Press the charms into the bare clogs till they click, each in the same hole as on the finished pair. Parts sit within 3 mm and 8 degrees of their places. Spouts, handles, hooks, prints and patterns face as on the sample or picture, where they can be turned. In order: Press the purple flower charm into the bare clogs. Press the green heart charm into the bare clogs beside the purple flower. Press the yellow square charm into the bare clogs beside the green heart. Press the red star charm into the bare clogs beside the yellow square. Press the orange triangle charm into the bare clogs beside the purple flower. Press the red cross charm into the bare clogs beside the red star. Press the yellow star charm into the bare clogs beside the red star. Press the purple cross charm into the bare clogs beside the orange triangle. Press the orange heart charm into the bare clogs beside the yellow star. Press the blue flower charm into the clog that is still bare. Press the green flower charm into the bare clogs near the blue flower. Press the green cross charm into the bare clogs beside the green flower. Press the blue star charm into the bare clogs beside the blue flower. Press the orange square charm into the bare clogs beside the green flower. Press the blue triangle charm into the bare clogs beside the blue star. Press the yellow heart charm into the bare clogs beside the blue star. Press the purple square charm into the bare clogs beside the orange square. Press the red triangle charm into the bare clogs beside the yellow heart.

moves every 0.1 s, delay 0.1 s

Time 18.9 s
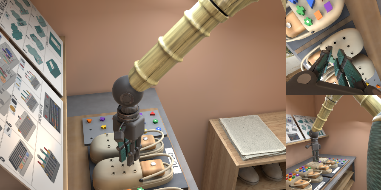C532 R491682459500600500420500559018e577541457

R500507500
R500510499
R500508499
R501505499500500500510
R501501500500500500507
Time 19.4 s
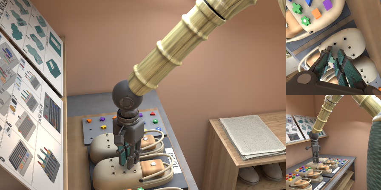C532 R491686459500600500420500559018e575542457

R500500500
hold
R500498500
R500495500e504498497
R501494500500500500475
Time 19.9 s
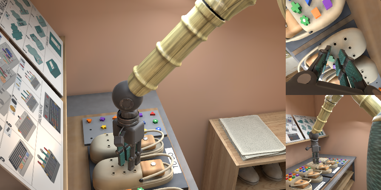C532 R491686459500600500420500559025e575542457

hold
hold
hold
R500502499
R501505498
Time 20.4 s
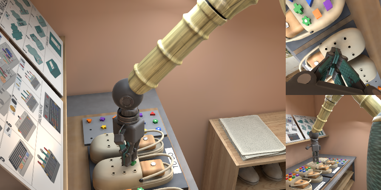C532 R491685459500600500420500559000e576542457

R502509498
R501511499
R500511500
R501515500
R501517500
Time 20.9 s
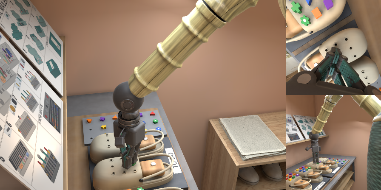C532 R492687458500600501420500559000e575543456

R501517500499500500500
hold
hold
R500505500
R499493502499500500519
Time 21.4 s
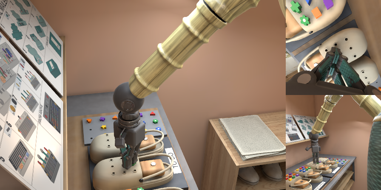C532 R492687458500600501420499559000e575543455

R494486512499502500500
R489483524499504501500
R482486536499506500500e495501518
R477489545500506500500
R475492548500507500500
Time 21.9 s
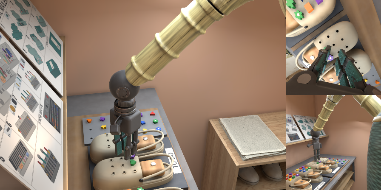C532 R487681468500600500423500564025e575542461

R475495548500507500500
R475498549500507500500
R475501550501507500500
R475501549501507501500
R475502548501507501500e483519521
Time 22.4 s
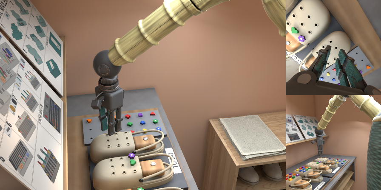C532 R473679494501600500432501573025e567549476

R478512544500507500500e480524519
R481526537500507500500e479528518
R488539524501507501500
R494544510501507501500
R499537501501506501500
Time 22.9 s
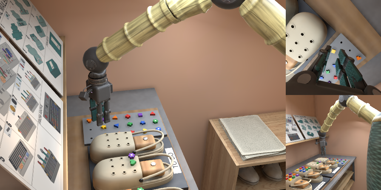C532 R463689516501600500442501581025e557562487

R500526498501504501500
R501513499
hold
hold
hold
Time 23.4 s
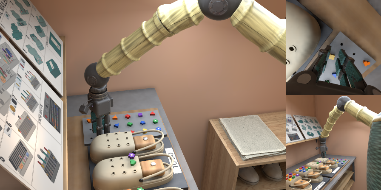C532 R462701517500600500447500585025e552569487

hold
hold
R500500499
hold
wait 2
R500506500
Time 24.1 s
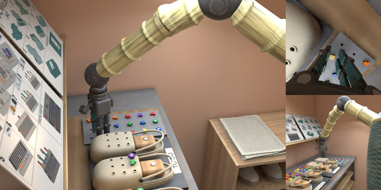C532 R462701516500600500447500585025e552569487

R500512500
R500513500
R500508500
hold
hold
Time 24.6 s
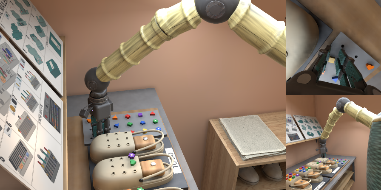C532 R462706516500600500447500585025e551571487

R500500499500500500486
hold
hold
hold
R501498500
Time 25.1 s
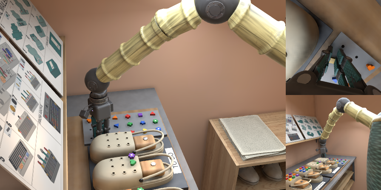C532 R462706516500600500447500585016e551571487

R501491500500500500494
R500483500
R500476500500502500500
R500471499500503500500
R502463496500504500500
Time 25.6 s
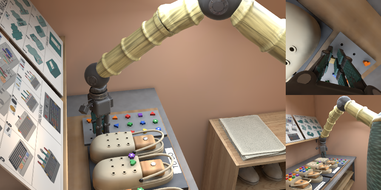C532 R462699516500600500448500585016e553568487

R504455492500506499500e516476485
R509454481500506499500e519473477
R514461468500506500500e521472472
R519474458500506500500e521475467
R522487452500506499500e519479465
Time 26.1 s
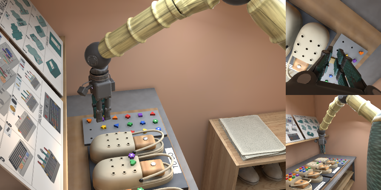C532 R466678508500600500457499590016e562554478

R523495450500506499500e517483464
R524499449499506499500e517486463
R524501449499506500500
R524502449499506500500
R524505450500506499500
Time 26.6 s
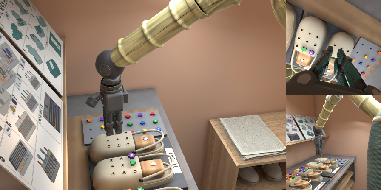C532 R478675482500600500467500595016e572545457

R524510451500506499500e513493478
R520512457499506500500e509494490
R517513465499505500500e505496497
R512512475499504500500e502499499
R507509482499503500500e500500502
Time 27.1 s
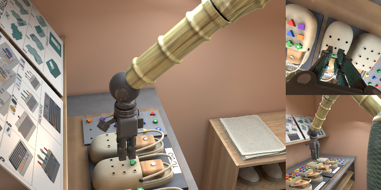C532 R490680458500600501478499598016e578542446

R504505491e499500504
R502501498500501500500e499500503
R500500500
hold
hold
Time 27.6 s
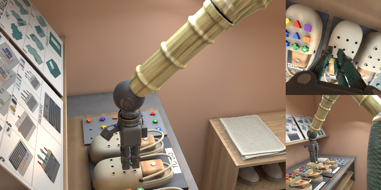C532 R492682453500600500481500598016e579542447

R499504501
R499508501500501500500
R499509501
R500507500500501500510
R501504500500500500507
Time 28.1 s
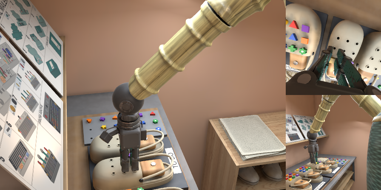C532 R491685453500600500482500598016e577543447

hold
hold
R500499499
R500497499
R500495500
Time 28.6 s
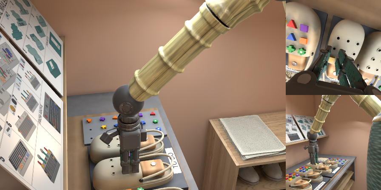C532 R491686453500600500482500598023e576543447

R500495500
R500498500
hold
hold
R500500500500500500477
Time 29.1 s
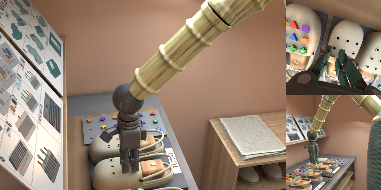C532 R491685453500600500482500598023e577543447

hold
hold
hold
hold
R501503500
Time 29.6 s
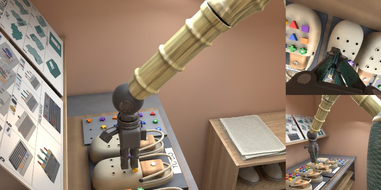C532 R491685453500600500482500598000e577543447

R501507500
R501510500
R500511500
R500513499
R500516499
